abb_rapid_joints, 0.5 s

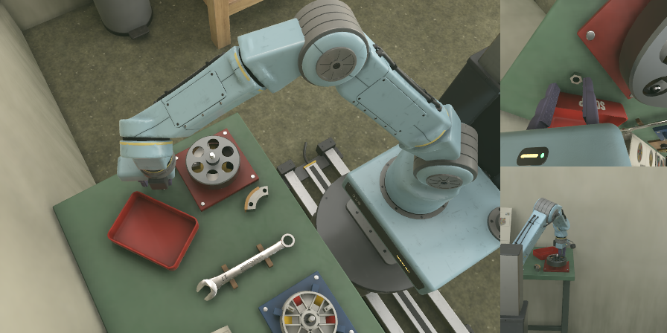R joints 42 40 25 87 -38 68 -93, 568 -256 849, 1 0 -100, -89 46 -1, 38. Torso joints 380. Camera 590 115 1692, -20 -34 -92, -86 51 1
MoveAbsJ [42.5,39.7,25.4,86.6,-37.6,67.7,-93.3], vmax, fine, tool0;
g_MoveTo 38.1;
Set_torso [380.3];

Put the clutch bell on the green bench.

MoveAbsJ [46.6,24.4,28.0,102.4,-42.6,49.8,-100.3], vmax, fine, tool0;
